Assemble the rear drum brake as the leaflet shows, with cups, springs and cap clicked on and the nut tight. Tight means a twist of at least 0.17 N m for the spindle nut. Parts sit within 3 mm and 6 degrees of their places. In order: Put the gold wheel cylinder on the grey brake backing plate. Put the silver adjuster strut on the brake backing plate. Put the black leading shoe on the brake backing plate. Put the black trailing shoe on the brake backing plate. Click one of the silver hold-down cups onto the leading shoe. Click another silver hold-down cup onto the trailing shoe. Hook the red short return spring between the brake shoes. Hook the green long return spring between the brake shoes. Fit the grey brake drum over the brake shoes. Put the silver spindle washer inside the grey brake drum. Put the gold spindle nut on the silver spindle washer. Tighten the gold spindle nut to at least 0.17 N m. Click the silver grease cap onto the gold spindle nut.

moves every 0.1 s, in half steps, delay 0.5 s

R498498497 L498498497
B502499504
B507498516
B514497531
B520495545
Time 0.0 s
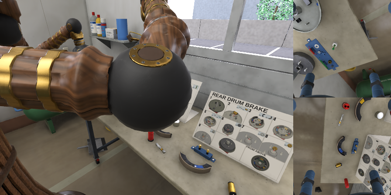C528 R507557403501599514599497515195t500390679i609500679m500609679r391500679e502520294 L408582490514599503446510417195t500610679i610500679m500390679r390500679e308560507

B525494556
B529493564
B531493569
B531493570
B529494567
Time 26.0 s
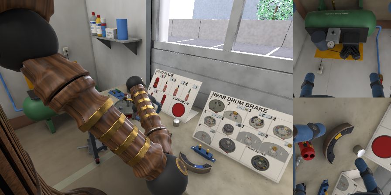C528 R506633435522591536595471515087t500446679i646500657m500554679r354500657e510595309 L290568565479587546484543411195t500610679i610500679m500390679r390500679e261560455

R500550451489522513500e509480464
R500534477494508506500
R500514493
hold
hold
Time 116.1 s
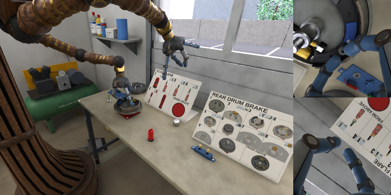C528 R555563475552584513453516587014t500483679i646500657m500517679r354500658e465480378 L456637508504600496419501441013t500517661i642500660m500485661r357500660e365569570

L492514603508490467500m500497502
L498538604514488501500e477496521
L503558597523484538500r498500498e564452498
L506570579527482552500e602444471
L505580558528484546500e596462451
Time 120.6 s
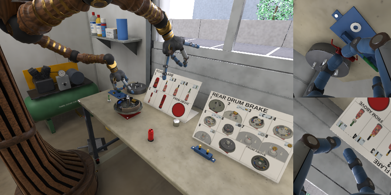C528 R555563475552584513453516587014t500483679i646500657m500517679r354500658e465480378 L450631544537591517436538433005t500512663i624500674m500487663r380500675e335582588

L510498405508498521500e631412477
L515508416514496527500i497500501e638406454
L519516428519496531500i497500501e630416428
L521520434521496531500e621418410
L523528437522494529500e604432395
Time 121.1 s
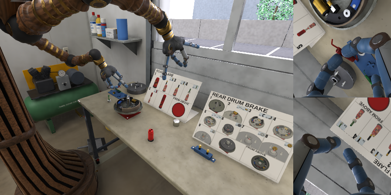C528 R555563475552584513453516587014t500483679i646500657m500517679r354500658e465480378 L447619515548587502438537431005t500512663i622500675m500487663r384500677e344580583

L530538442523494526500e582458378
L534546444519496524500e562480371
L526546461511498514500e535496404
L512542481505500504500e511508449
L502526496
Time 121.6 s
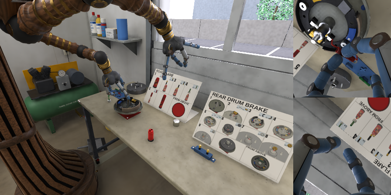C528 R555563475552584513453516587014t500483679i646500657m500517679r354500658e465480378 L452624494523595520432531434005t500512663i616500676m500487663r384500677e377558562

hold
hold
hold
L500502500495498508500
L500504500493498516500
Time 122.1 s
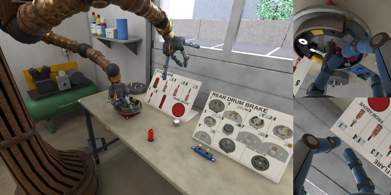C528 R555563475552584513453516587014t500483679i646500657m500517679r354500658e465480378 L458636484508594533429528435005t500512663i616500677m500487663r384500677e386557540

L500502500496498512500
L497498499
hold
L496498500499500498500
hold
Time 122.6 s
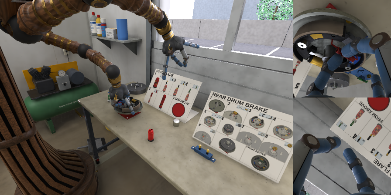C528 R555563475552584513453516587014t500483679i646500657m500517679r354500658e465480378 L459637484504595531429524434005t500512663i616500677m500487663r384500677e386557539

hold
L498502501
L498506501
L496508500
L496508500
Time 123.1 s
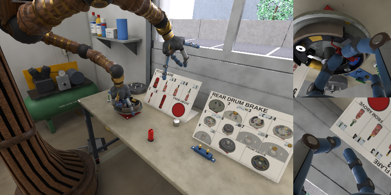C528 R555563475552584513453516587014t500483679i646500657m500517679r354500658e465480378 L459637484501596529428521433005t500512663i616500677m500487663r384500677e386557539

L497510499
L497508499
L496504500
hold
hold
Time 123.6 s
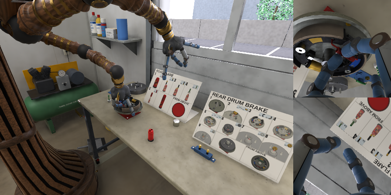C528 R555563475552584513453516587014t500483679i646500657m500517679r354500658e465480378 L459639484501596529428521433005t500512663i616500677m500487663r384500677e386558538

hold
hold
hold
L497496502
hold
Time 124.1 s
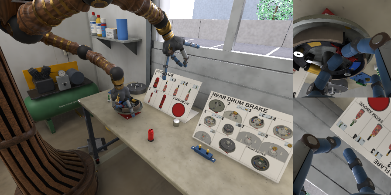C528 R555563475552584513453516587014t500483679i646500657m500517679r354500658e465480378 L459641484501596529428521434005t500512663i616500677m500488663r384500677e386558538

L498498501
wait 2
L497502502t500489491i502500499m501516488r497500499
L497506502t500484486m501523480
L497508502i501500500r499500499
L497512502i499500501r502500500
L497514502t500484486m501524479
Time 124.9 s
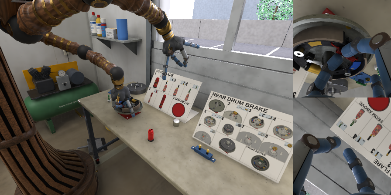C528 R555563475552584513453516587014t500483679i646500657m500517679r354500658e465480378 L459641484501596529428521434005t500512663i616500677m500488663r384500677e386558538

L497518502r501500501
hold
hold
L499514503
hold
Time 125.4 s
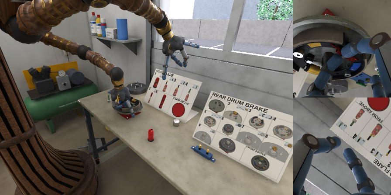C528 R555563475552584513453516587014t500483679i646500657m500517679r354500658e465480378 L459641484501596530428522434005t500512663i617500677m500487663r384500676e386559537

L499512503
L499508503
L499504503t500488492i499500500m500520485
L499500503t500496497i499500500m500507495
Lt500501500i501500500m500499500
L499500503i501500500
Lt500502500m500497500
Lt500502500
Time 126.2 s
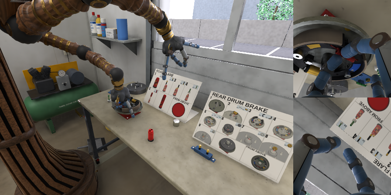C528 R555563475552584513453516587014t500483679i646500657m500517679r354500658e466480378 L458642484501595530428521434005t500511662i616500677m500487664r384500677e386559537

Lm500497501
Rm500501500 Lt500501500m499497501
Rt500487505i495500505m500514505r505500504 Lm499497501
Rt500457509i484500512m500544509r516500512 Lm498497501
Rt500434506i472500518m500573505r528500518 Lm498497501
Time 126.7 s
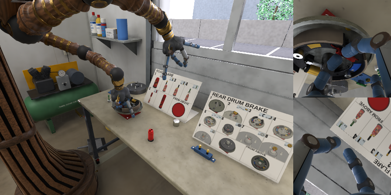C528 R555563475552584513453516587014t500483679i646500657m500517679r354500658e465480378 L459642484501596529428521434007t500513662i617500677m501486663r384500677e385559537

Rt500429496i470500516m500576495r530500516 Lm498497501
Rt500447490i479500510m500554490r521500510
Rm500527492
Lm497498501
Rt500497499
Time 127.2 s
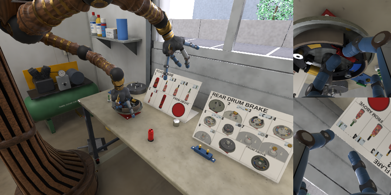C528 R555563475552584513453516587095t500442688i631500669m500556688r369500669e465480378 L459642484501596529428521434011t500515662i617500677m501484663r384500677e385559537

Rt500501500
Rt500511500i495500500m500497499r505500500 L497492502m497497502e506490494
Rt500514500i490500500m500491499r510500500 L497476502m497496502e507482500
Rt500511500i488500500m500488500r512500500 L490458506
Rt500507500i488500500m500488500r512500500 L472446515494500494500
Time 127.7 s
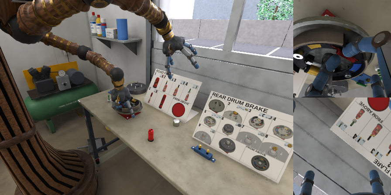C528 R555563475552584513453516587195t500389678i610500679m500609679r389500678e465480378 L459642484501596530428521434011t500515662i617500677m501484663r384500677e385559537

Rt500505500i488500500m500488500r512500500 L457444526487500487500
Rt500504500i488500500m500488500r512500500 L451454539482502478500t500501500i502500499m498498500r498500499
Rt500505500i488500500m500488500r512500500 L451464543479504473500i514500492m501501499r485500492e435526617
Rt500507500i488500500m500488500r512500500 L451468543478504471500i517500490m502503498r478500487e423528612
Rt500508500i488500500m500488500r512500500 L454472547480504470500t500501501i519500488r478500486e412530605
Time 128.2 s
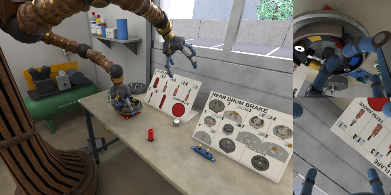C528 R555563475552584513453516587173t500404679i597500679m500597679r403500679e465480378 L457634485503596528428522434014t500515662i617500677m499482664r384500677e385557543

Rt500508500i488500500m500488500r512500500 L457478552481504469500i516500488r486500490e407522601
Rt500509500i488500500m500488500r512500500 L458482558484504470500i512500491r491500493e402514597
Rt500509500i488500500m500488500r512500500 L456484566486502473500i508500494r495500495e396514587
Rt500510500i488500500m500488500r512500500 L452486583495502480500e393508579
Rt500509500i488500500m500488500r512500500 L451492600502500487500i501500499r496500496e400498570
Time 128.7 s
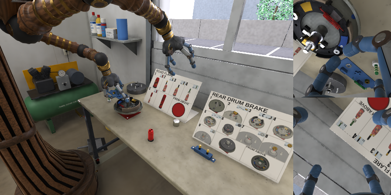C528 R555563476552584513453516587145t500414679i578500679m500578679r422500679e465480378 L445624496529595509432527432014t500516662i633500668m499482663r364500666e365564575

Rt500511500i489500500m500489500r511500500 L455498607507498496500r495500496e415484561
Rt500512500i495500500m500495500r505500500 L460506608511496503500e429476552
Rt500512500i496500500m500496500r504500500 L468514609512496504500i503500497r496500496e435474544
Rt500512500 L470520609512496504500r499500499e437476538
Rt500506498i487500497m500487497r513500497 L475526609512496504500e441478534
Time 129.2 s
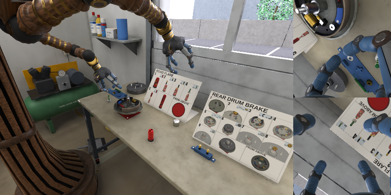C528 R555563475552584513453516587112t500428679i560500679m500560679r439500679e465480378 L435620517550587501438536431014t500516663i646500658m500483663r359500662e336566599

Rt500501500i499500500m500499500r501500500 L479534608508498509500e450474530
Rt500501500 L486540609500498519500e471466525
L493544607492500529500
L498552604481502535500
L502558599476502533500
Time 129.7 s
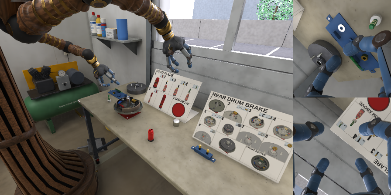C528 R555563475552584513453516587086t500446678i551500678m500551678r449500678e465480378 L426625548548587511439542433014t500516663i643500660m500483663r354500658e317560612

L508560591476502526500
L507558573480502517500
L504550542488502507500e516516488
L499538517e511512491
L498518504
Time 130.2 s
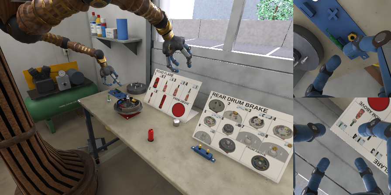C528 R555563475552584513453516587086t500447678i552500679m500552679r447500679e465480378 L425639577524597501430518431014t500516663i643500660m500483663r354500658e313553616

hold
hold
L496498500
hold
hold
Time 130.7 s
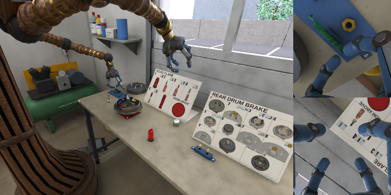C528 R555563475552584513453516587086t500447678i552500679m500552679r447500679e465480378 L426652587516598490428505431014t500516663i643500660m500483663r354500658e315556614

L504504500
L511512498500498500500
L509518499
L504520500t500498500i503500497m500502500
L500514500t500495500m500505500
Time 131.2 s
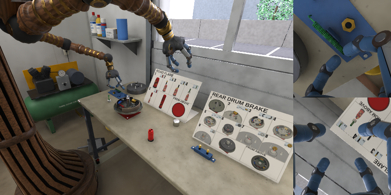C528 R555563475552584513453516587086t500447678i552500679m500552679r447500679e465480378 L426652587516598491428505430014t500516663i643500660m500483663r354500658e315556614

L497506499t500495500m500505500
Lt500495500m500505500
Lm500502500
Lt500498498i503500497m500504497r501500501
Lt500497497i500500499m500506495r504500504
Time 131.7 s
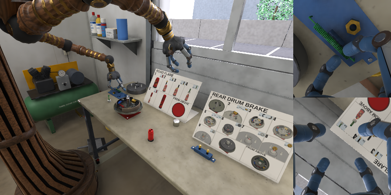C528 R555563475552584513453516587086t500447678i552500679m500552679r447500679e465480378 L428656587516598491429505430010t500514663i642500661m500485663r354500658e318559612

Lt500496497i499500501m500508495r506500505
Lt500495497i498500501m500508495r506500505
L497494499t500495496i498500501m500509494r505500504
L497482499t500494495i497500502r502500502
L500470496i492500506m500510493r502500501
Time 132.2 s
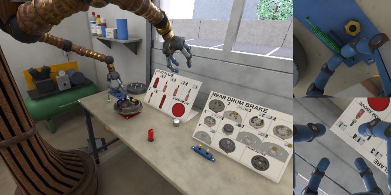C528 R555563475552584513453516587086t500447678i552500679m500552679r447500679e465480378 L428656587516598491429505430005t500511663i641500662m500487664r355500659e318559612

L505462485502500499500t500493495i492500505m500511492r502500501e513480506
L513454467506500494500t500493494i492500505m500512491r504500502
L525442438516498483500t500492494i493500504r508500505
L536436417523498472500i492500505r508500505
L540440403525498464500i491500505r508500505e522506489
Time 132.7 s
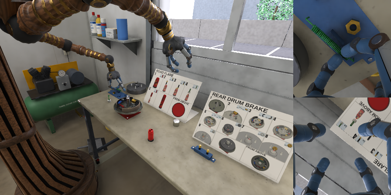C528 R555563475552584513453516587086t500447678i552500679m500552679r447500679e465480378 L429653587516598491429505430005t500511664i635500666m500487664r365500667e317558613

L542446400521498461500r507500504e528520481
L547454399513498467500e541528471
L548462398503500477500i497500501r504500502e554526465
L550466397495502489500e565518461
L550472397492504498500i497500501r503500501e578508455
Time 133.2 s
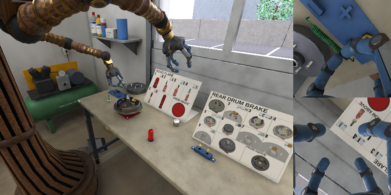C528 R555563475552584513453516587086t500447678i552500679m500552679r447500679e465480378 L437638570535594507433529431005t500511664i622500674m500487664r375500673e321555613

L552478396486504508500e591496450
L554486397482504520500e602486441
L555494401482504532500r503500501e613478424
L555502401483504538500e616476409
L551518403486504534500e608482397
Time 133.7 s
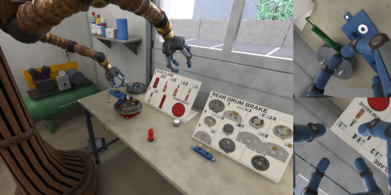C528 R555563475552584513453516587086t500447678i552500679m500552679r447500679e465480378 L452627541549587508439541432005t500511664i617500677m500487664r381500676e337560603

L541532417491504527500e585494402
L522542452495502515500e546508433
L504540484e514516468
L496522500
hold
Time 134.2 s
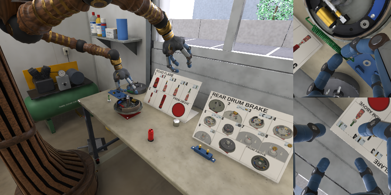C528 R555563475552584513453516587086t500447678i552500679m500552679r447500679e465480378 L466629513522597493430511430005t500511664i616500677m500487664r384500677e367554581

hold
hold
hold
hold
L498498501
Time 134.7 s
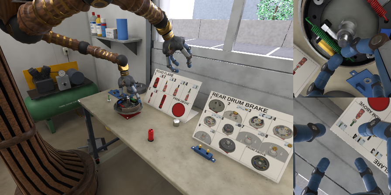C528 R555563476552584513453516587086t500447678i552500679m500552679r447500679e465480378 L469636506515598491428505430005t500511664i616500677m500487664r385500677e372556572

hold
L497498499
hold
hold
hold
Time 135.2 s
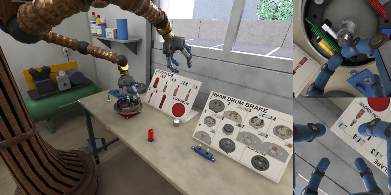C528 R555563475552584513453516587086t500447678i552500679m500552679r447500679e465480378 L469637506515598491428505430005t500511664i616500677m500487664r385500677e372556572

L496500500499502505500
L491502501498504513500
L493504500499502510500
L496506500500500504500
L496508500
L496508500
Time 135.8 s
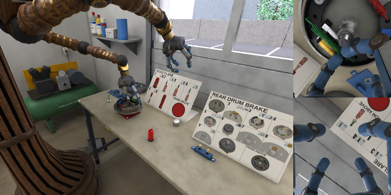C528 R555563475552584513453516587086t500447678i552500679m500552679r447500679e465480378 L469637506514599491428503431005t500511664i616500677m500487664r385500677e373556571

L497508499
L497508499
hold
L497500499
hold
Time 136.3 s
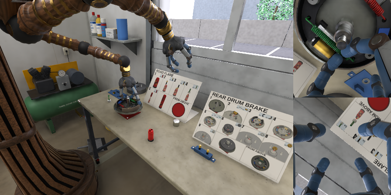C528 R555563475552584513453516587086t500447678i552500679m500552679r447500679e465480378 L468639506508599490427499432005t500511664i616500677m500487664r385500677e374557569

hold
L496502500501500502500
L496508500t500488490i503500499m501519484r496500498
L497510502501500502500t500482484i504500498m501527475
L497514502t500481483i501500499m501529473r498500499
L497518502i499500500r501500501
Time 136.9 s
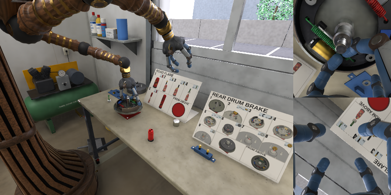C528 R555563475552584513453516587086t500447678i552500679m500552679r447500679e465480378 L468641506509599490427500432005t500511664i616500677m500487664r385500677e374557568

L496522500i498500501r502500501
Li498500501r502500501
hold
hold
hold
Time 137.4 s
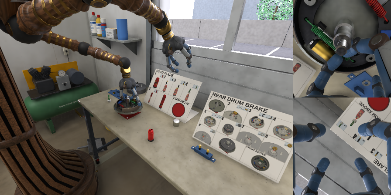C528 R555562475552584513453516587086t500447678i552500679m500552679r447500679e465480378 L468641506508599491427499432005t500511664i618500676m500487664r382500676e375557567

L496524500503500505500t500478481m500531470
L497526499504500507500t500477479m500533467
L496526500503500505500t500476478m500534466
L496526500502500503500
Lr501500500
hold
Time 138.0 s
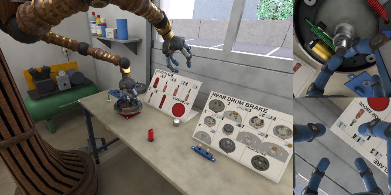C528 R555563475552584513453516587086t500447678i552500679m500552679r447500679e465480378 L469641506508599491427500432005t500511663i617500676m500487663r384500677e375557566

L497524502
L497516502
L497508502t500482484m500527475e508494490
L497504502t500493495i499500500m500510493
L496500500t500501500i499500500m500499500
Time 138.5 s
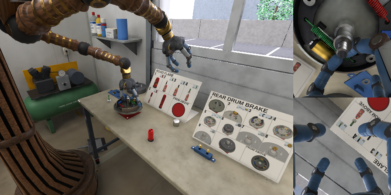C528 R555563475552584513453516587086t500447678i552500679m500552679r447500679e466480378 L469641506507600494427501431005t500511663i617500676m500487663r385500677e376557565

Lt500502500i500500501
Lt500503500i500500501m500497500
Lt500503500m500496500
Lt500503500i501500499r498500499
Li502500498m500496501
hold
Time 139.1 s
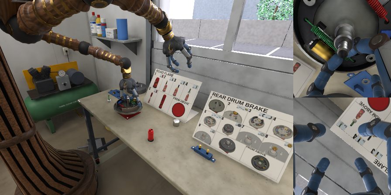C528 R555563475552584513453516587086t500447678i552500679m500552679r447500679e465480378 L469641506506600494427500431005t500512663i617500676m500487663r385500677e376556565

L497500502i501500500m500496502
hold
Li499500501m500496502
hold
hold
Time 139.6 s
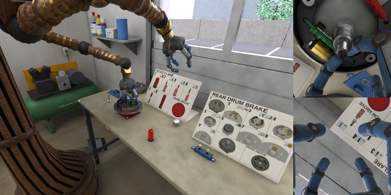C528 R555563475552584513453516587086t500447678i552500679m500552679r447500679e465480378 L468641506505600494427499431012t500516664i619500675m500484662r383500676e376556565

R481512526t500505500i495500500m500495500r505500500 L498480501m500497503
R460526554499498503500t500510500m500490500 L493458504
R443534579502498503500i495500500m500495500r505500500e529522548 L479444520503500493500i507500496m500501500r491500496
R436536591505498504500t500504500i495500500m500495500r505500500e529524552 L463438539504500484500i517500490m500503498r482500490
R438530587508496505500t500502500i495500500m500497500r505500500e526530543 L451442551505500474500t500500499i519500489r480500488
